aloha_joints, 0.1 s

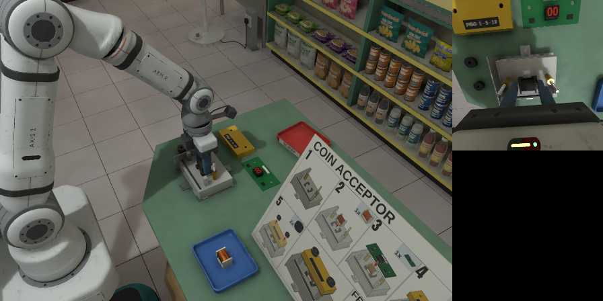R joints -6 16 124 0 39 7, 474 42 61, 1 0 -100, -2 -100 0, 41. Torso joints 422. Base. Camera 195 -640 807, 33 64 -69, 87 -49 -4
[-0.103, 0.287, 2.163, -0.004, 0.681, 0.127, 0.37, 0.422, 0.000, 0.000, 0.000]

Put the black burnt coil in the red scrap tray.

[-0.104, 0.288, 2.163, -0.004, 0.681, 0.128, 0.25, 0.422, 0.000, 0.000, 0.000]
